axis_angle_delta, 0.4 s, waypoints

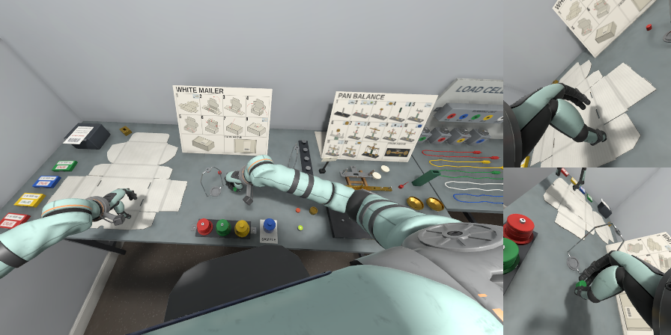R 402 -39 89, 1 0 -100, 70 71 0, 9, tips 13 27 104, 18 49 106, 4 48 105. L 410 317 103, 0 0 -100, -100 10 0, 53, tips 12 -6 105, 18 -72 105, 3 -72 105. Base. Head -14 52. Camera 94 -17 657, 56 -15 -82, -24 -97 1

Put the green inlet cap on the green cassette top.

right position: -7.8 4.7 0.4; rotation: -0.01 0.02 1.00 10.5; gripper: 0.0; thumb: 0.1 0.6 -0.1; index: -0.1 -0.4 -0.1; middle: 0.0 -0.2 -0.1
left position: 0.0 0.0 0.0; rotation: 0.99 -0.10 0.04 0.1; gripper: 5.3; thumb: 0.0 0.0 0.0; index: 0.1 0.0 0.1; middle: 0.0 0.0 0.0
base: 0.0 0.0 0.0
head: 0.2 0.0
